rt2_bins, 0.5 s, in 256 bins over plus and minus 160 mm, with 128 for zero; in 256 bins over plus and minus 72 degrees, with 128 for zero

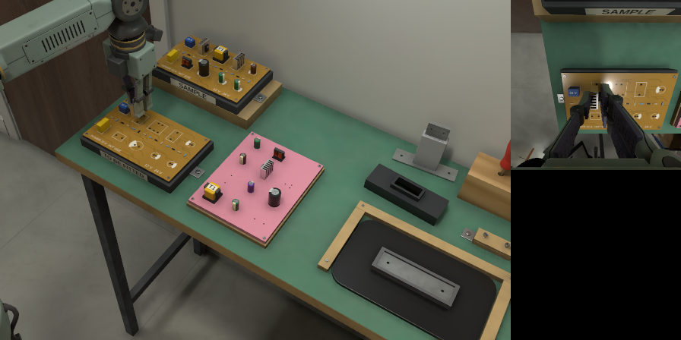R 722 331 934, 0 0 -100, 22 -98 0, 15. Camera 250 -435 1728, 49 45 -75, 71 -71 4

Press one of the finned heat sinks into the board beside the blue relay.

0 128 128 122 128 128 128 240
